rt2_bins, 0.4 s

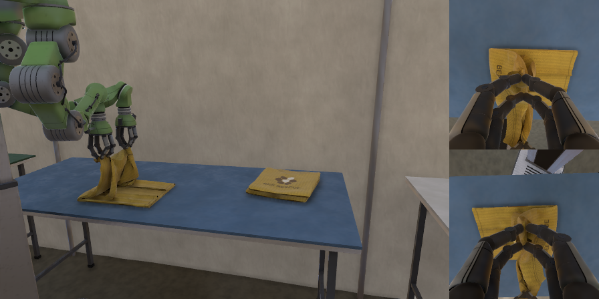R 291 -3 208, 0 0 -100, -44 90 0, 1, tips 18 -7 145, 18 10 146, -18 5 147, -18 -11 147. L 460 79 207, -1 0 -100, 44 -90 -1, 0, tips 18 3 147, 18 -12 146, -18 -5 148, -18 4 146. Base. Camera -342 -1241 548, 73 64 -24, 66 -75 -2

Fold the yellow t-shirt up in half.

0 135 116 115 128 128 128 255 128 128 128 128 128 128 128 128 128 128 128 128 136 117 115 128 128 128 255 128 128 128 128 128 128 128 128 128 128 128 128 128 128 128
